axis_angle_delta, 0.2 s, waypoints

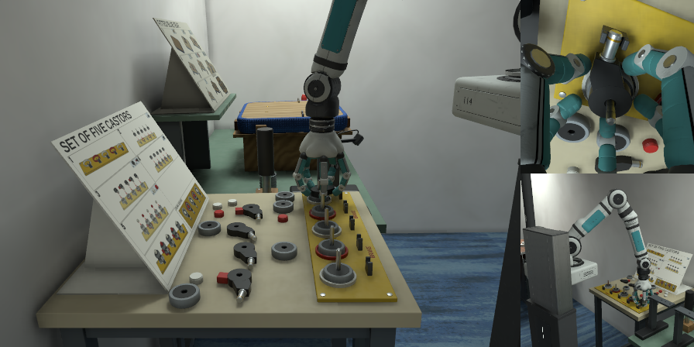R 394 -262 38, 0 0 -100, 72 70 0, 57, tips 0 -37 147, 35 -12 147, 21 29 147, -21 29 146, -34 -12 146. Base. Camera 662 682 399, -12 -94 -31, -99 13 -4

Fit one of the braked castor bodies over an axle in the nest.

position: 1.0 -0.1 3.0; rotation: 0.09 0.04 -1.00 6.0; gripper: 6.5; thumb: 0.0 -0.4 0.0; index: 0.4 -0.1 0.0; middle: 0.3 0.3 0.0; ring: -0.3 0.4 0.0; little: -0.4 -0.1 0.0
base: 0.1 0.0 0.0
